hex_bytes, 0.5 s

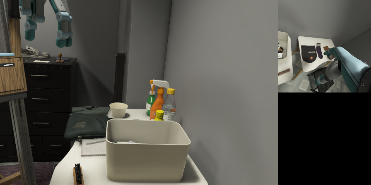R -177 27 448, 0 100 0, 83 0 -56, 92, tips 15 -7 124, 24 98 126, 6 101 125, -10 40 66, -21 39 60. Camera 1166, 2 27 96, 100 -8 0

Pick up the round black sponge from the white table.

CD96749FC7FA80148546E80287780F7FE7B38087FF7C58008008008007F88087F1
